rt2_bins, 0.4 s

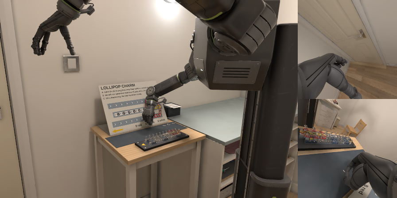R 311 -463 35, -7 2 -100, 28 96 0, 0, tips 14 35 92, 16 43 93, 6 37 53, -9 36 47, -18 35 42. L 569 70 461, 0 0 -100, -100 0 0, 81, tips 13 10 103, 18 -89 104, 3 -89 105, -11 -90 102, -24 -88 86. Base. Camera 238 682 466, 7 -97 -23, -100 -8 1

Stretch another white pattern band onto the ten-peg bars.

0 121 150 149 126 124 98 255 128 128 128 128 128 128 128 128 128 128 128 128 128 128 128 128 128 128 128 128 128 0 128 128 128 128 128 128 128 128 128 128 128 128 128 128 128 128 128 128
